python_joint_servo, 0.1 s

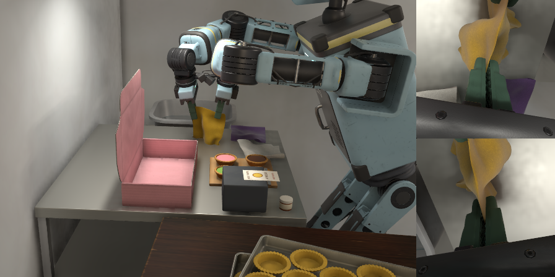R joints 124 9 -111 74 110 -92 -114, 513 -78 97, -20 -22 -95, 7 97 -24, 3. L joints 120 11 -98 106 82 -68 94, 432 -68 106, 17 -24 -95, -8 -97 23, 3. Torso joints 433. Base. Camera 460 1450 580, 0 -94 -35, -100 -1 3
right.servo_j([2.172, 0.164, -1.938, 1.298, 1.918, -1.600, -1.992])
right.gripper.move(0.003)
left.servo_j([2.088, 0.198, -1.715, 1.846, 1.432, -1.195, 1.635])
left.gripper.move(0.003)
torso.move(0.433)
base.move(0.000, 0.000, 0.000)

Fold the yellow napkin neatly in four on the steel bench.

right.servo_j([2.151, 0.107, -1.942, 1.242, 1.913, -1.618, -1.975])
right.gripper.move(0.000)
left.servo_j([2.066, 0.258, -1.722, 1.895, 1.402, -1.164, 1.624])
left.gripper.move(0.005)
